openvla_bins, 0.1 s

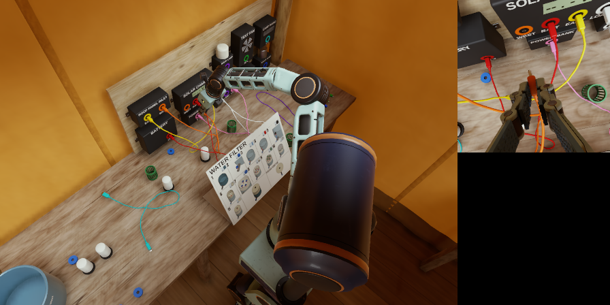R -112 -184 1346, -29 30 91, 68 -60 42, 11. Base. Camera 1229, 1 -57 -82

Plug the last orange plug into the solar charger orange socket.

119 129 141 128 128 128 0 128 128 128
